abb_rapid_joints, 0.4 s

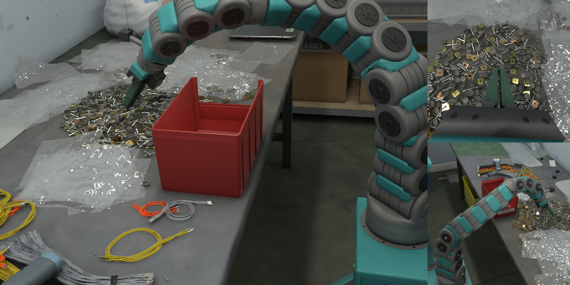R joints -44 3 22 17 -72 24 -128, 697 28 771, 58 -21 -79, -34 -94 0, 4. Torso joints 202. Camera 204 1010 1239, 25 -84 -48, -97 -25 -6
MoveAbsJ [-44.2,3.4,21.6,16.8,-72.0,23.9,-128.2], vmax, fine, tool0;
g_MoveTo 3.9;
Set_torso [202.4];

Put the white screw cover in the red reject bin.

MoveAbsJ [-44.5,3.3,21.5,16.7,-71.7,24.0,-128.7], vmax, fine, tool0;
g_MoveTo 26.0;
